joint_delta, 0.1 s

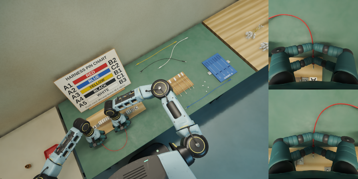R joints 93 13 -110 89 115 -77 -20, 365 -1 46, -38 0 -92, 3 100 -1, 0, tips 19 -6 109, 19 6 109, -19 7 109, -19 -7 109. L joints 77 47 -91 106 97 -94 -32, 367 175 46, -38 0 -92, 0 100 0, 0, tips 19 6 109, 19 -7 109, -19 -7 109, -19 7 109. Torso joints 640. Base. Camera 127 -75 1056, 39 -11 -92, -52 -85 -12

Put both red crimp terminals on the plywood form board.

R474481484453486515466500t500501499i500499499m500498498r500502498 L479478488456474524471500t500499500i500501499m500502499r500498499 T499 B500500500
